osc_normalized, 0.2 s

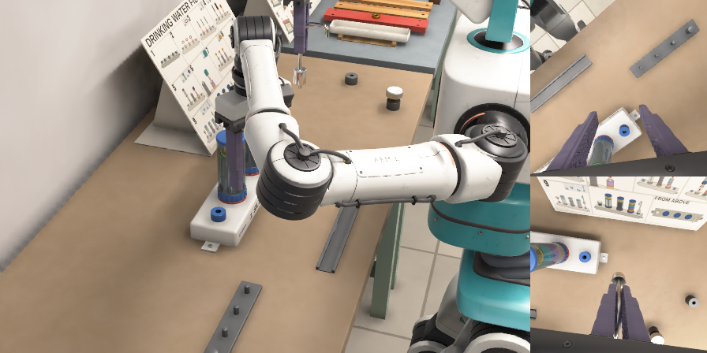R 500 -324 1064, 0 0 -100, 1 -100 0, 10. L 431 186 1055, 1 -1 -100, 48 87 0, 69. Base. Camera 51 1238 1807, 27 -78 -56, -95 -32 0

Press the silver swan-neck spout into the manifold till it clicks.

[0.081, 0.291, 0.013, 0.000, 0.000, 0.000, 1.00, -0.111, 0.276, -0.052, 0.000, 0.000, 0.000, -0.07, 0.000, 0.000, 0.000]
